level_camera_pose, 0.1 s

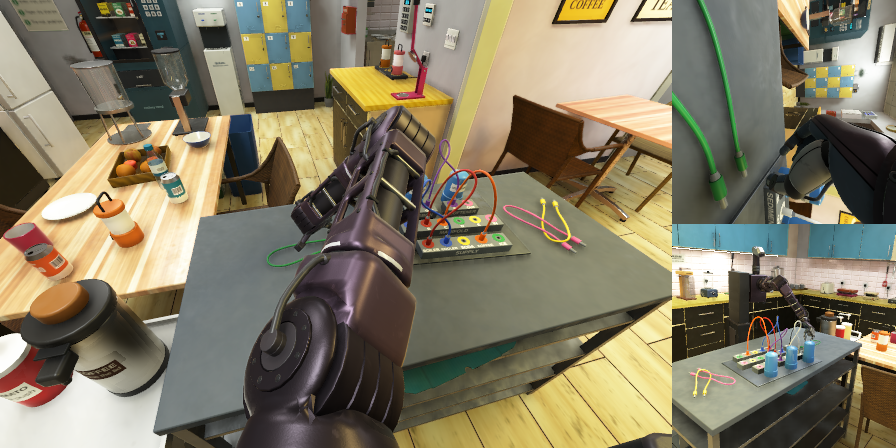R -10 517 586, 58 75 32, -47 -1 88, 15, tips 12 20 104, 13 60 105, 6 36 62, -9 34 56, -18 33 50. Base. Head -86 41. Camera 590, 0 66 75, 100 0 0
R497629396558575532453499588015t500500500i500500500m500500500r500500500l500500500 B500500500 E500500

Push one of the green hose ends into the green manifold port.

R499633397561576523465500594015i499500500
